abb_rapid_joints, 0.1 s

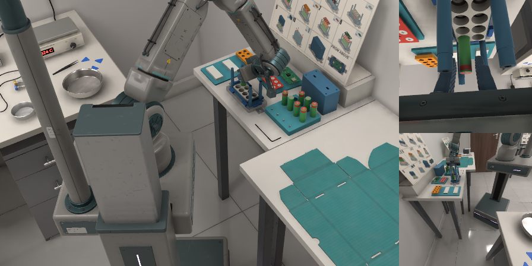R joints 37 44 -22 114 82 61 30, 466 -291 877, 62 36 -69, -51 86 0, 27. Torso joints 524. Base. Camera -835 -232 1899, 71 6 -70, 2 -100 -6
MoveAbsJ [36.9,43.6,-21.6,114.3,81.8,61.3,29.8], vmax, fine, tool0;
g_MoveTo 27.1;
Set_torso [524.0];
Set_base [0.0,0.0,0.0];

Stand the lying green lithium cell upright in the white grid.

MoveAbsJ [36.9,43.4,-21.7,114.3,81.7,61.3,29.9], vmax, fine, tool0;
g_MoveTo 32.0;
